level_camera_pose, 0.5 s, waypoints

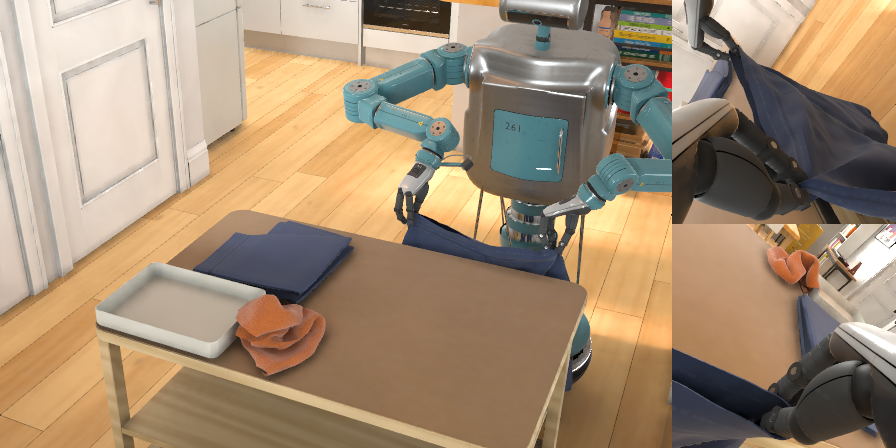R 175 972 1837, -11 99 -10, -70 -14 -70, 0, tips 14 39 125, 25 48 125, 4 49 126. L 494 968 1692, -9 98 -19, 91 0 -42, 0, tips 16 -37 126, 23 -51 126, 5 -50 127. Base. Camera 1829, 0 47 88, 100 0 0
R544743709489599490430486430000t500500500i500500500m500500500 L623742673491598481591500458000t500500500i500500500m500500500 B500500500

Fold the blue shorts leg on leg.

R544743709490599490430486430000t503519494i495490495m501493497 Lt501480493i497512495m500508496 B627506500
